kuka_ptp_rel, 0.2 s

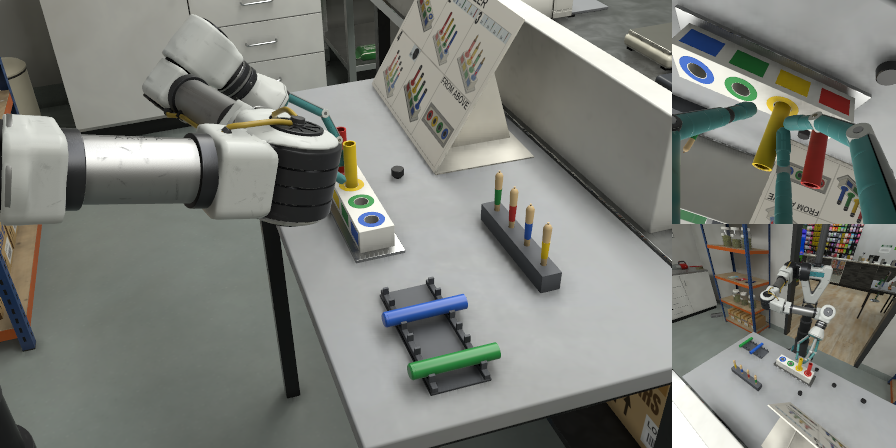R joints 72 15 -92 104 34 -103 24, 642 7 85, 58 -26 -77, 46 89 5, 22, tips 0 -38 200, 6 3 200, -6 3 200. Torso joints 427. Base. Camera 41 -855 679, 47 68 -56, 80 -60 -6

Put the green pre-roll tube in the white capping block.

PTP_REL {A1 -2.70, A2 4.82, A3 7.38, A4 4.31, A5 3.88, A6 -2.09, A7 12.59}
GRIP(20.8)
